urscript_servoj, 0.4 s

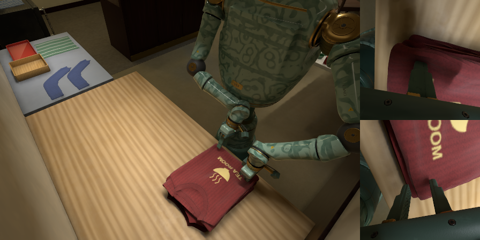R joints 33 -1 -104 82 39 -96 44, 245 60 98, 38 -1 -92, 92 -3 38, 33. L joints 52 45 -111 95 65 -57 -6, 287 253 80, -1 -1 -100, 100 -3 -1, 0. Torso joints 569. Base. Camera 816 400 949, -45 -52 -73, -76 65 0
servoj([0.5795, -0.0099, -1.8168, 1.4250, 0.6861, -1.6825, 0.7612]) # right
rq_move(179) # right
servoj([0.9001, 0.7840, -1.9370, 1.6562, 1.1258, -1.0003, -0.0969]) # left
rq_move(255) # left
set_torso([0.569])
set_base([0.000, 0.000, 0.0000])

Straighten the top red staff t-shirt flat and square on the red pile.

servoj([0.5618, -0.0233, -1.8458, 1.3807, 0.6151, -1.6530, 0.7887]) # right
servoj([0.8984, 0.7825, -1.9375, 1.6507, 1.1252, -0.9987, -0.0984]) # left
set_base([0.000, 0.000, -0.0002])
